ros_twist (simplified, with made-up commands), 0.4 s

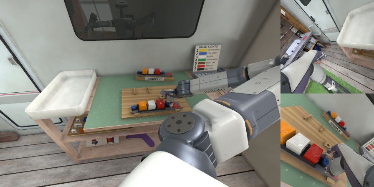R 203 -613 54, 1 -1 -100, 63 -78 1, 13, tips 6 27 124, 25 67 125, 7 45 70, -10 41 62, -21 41 56. L 625 2 258, 0 0 -100, -100 0 0, 96, tips 15 12 123, 21 -106 124, 4 -106 125, -13 -107 122, -28 -104 102. Base. Head -59 39. Camera 94 -74 552, 40 -67 -63, -86 -52 0

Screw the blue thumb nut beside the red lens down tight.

right_twist: {linear: {x: 0.000, y: 0.000, z: 0.000}, angular: {x: 0.00, y: 0.00, z: 0.00}}
right_gripper: {position: 0.000}
right_thumb: {thumb_x: 0.016, thumb_y: 0.029, thumb_z: -0.003}
right_index: {index_x: -0.010, index_y: -0.030, index_z: -0.005}
right_middle: {middle_x: 0.000, middle_y: 0.000, middle_z: 0.000}
right_ring: {ring_x: 0.000, ring_y: 0.000, ring_z: 0.000}
right_little: {little_x: 0.000, little_y: 0.000, little_z: 0.000}
left_twist: {linear: {x: 0.000, y: 0.000, z: 0.000}, angular: {x: 0.00, y: 0.00, z: 0.00}}
left_gripper: {position: 0.096}
left_thumb: {thumb_x: 0.000, thumb_y: 0.000, thumb_z: 0.000}
left_index: {index_x: 0.000, index_y: 0.000, index_z: 0.000}
left_middle: {middle_x: 0.000, middle_y: 0.000, middle_z: 0.000}
left_ring: {ring_x: 0.000, ring_y: 0.000, ring_z: 0.000}
left_little: {little_x: 0.000, little_y: 0.000, little_z: 0.000}
cmd_vel: {linear: {x: 0.000, y: 0.000}, angular: {z: 0.000}}
head: {pan: 0.00, tilt: 0.00}
